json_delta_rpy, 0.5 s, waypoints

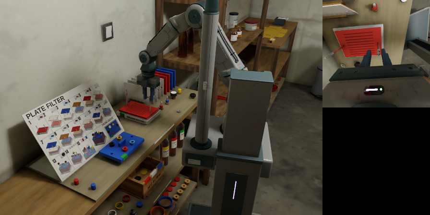R 237 459 139, 1 1 -100, -28 -96 -1, 30. Base. Camera -1087 77 833, 85 20 -48, 23 -97 0

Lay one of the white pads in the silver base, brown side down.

{"arm": {"position": {"x": 10.0, "y": 6.0, "z": 58.2}, "rotation": {"roll": 5.3, "pitch": -4.1, "yaw": 8.8}}}
